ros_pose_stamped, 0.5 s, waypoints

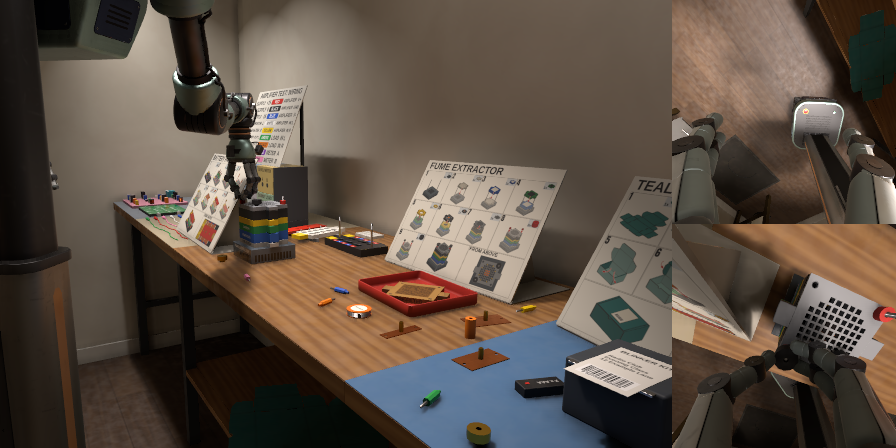R 585 -166 176, 0 0 -100, -43 -90 0, 15, tips 0 -17 145, 12 15 146, -12 16 146. L 368 310 221, 0 0 -100, 0 -100 0, 126, tips 0 75 145, 12 -74 147, -12 -74 147. Base. Camera -797 -615 350, 97 13 -18, 14 -99 0
right_pose: {position: {x: 0.5847, y: -0.1662, z: 0.1762}, orientation: {x: 0.975, y: -0.222, z: 0.001, w: 0.002}}
right_gripper: {position: 0.0151}
right_thumb: {thumb_x: 0.0000, thumb_y: -0.0166, thumb_z: 0.1446}
right_index: {index_x: 0.0115, index_y: 0.0147, index_z: 0.1457}
right_middle: {middle_x: -0.0115, middle_y: 0.0164, middle_z: 0.1458}
left_pose: {position: {x: 0.3675, y: 0.3095, z: 0.2212}, orientation: {x: 1.000, y: 0.000, z: -0.001, w: 0.001}}
left_gripper: {position: 0.1261}
left_thumb: {thumb_x: 0.0000, thumb_y: 0.0751, thumb_z: 0.1454}
left_index: {index_x: 0.0115, index_y: -0.0741, index_z: 0.1465}
left_middle: {middle_x: -0.0115, middle_y: -0.0741, middle_z: 0.1465}
base: {forward: 0.0000, left: 0.0000, turn_left: 0.000}

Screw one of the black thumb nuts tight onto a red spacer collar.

right_pose: {position: {x: 0.5838, y: -0.1666, z: 0.1761}, orientation: {x: 0.980, y: -0.200, z: 0.000, w: 0.002}}
right_gripper: {position: 0.0001}
right_thumb: {thumb_x: 0.0000, thumb_y: 0.0018, thumb_z: 0.1362}
right_index: {index_x: 0.0115, index_y: 0.0022, index_z: 0.1408}
right_middle: {middle_x: -0.0115, middle_y: 0.0025, middle_z: 0.1406}
left_pose: {position: {x: 0.3672, y: 0.3094, z: 0.2214}, orientation: {x: 1.000, y: 0.000, z: -0.001, w: 0.000}}
base: {forward: 0.0000, left: 0.0002, turn_left: 0.000}
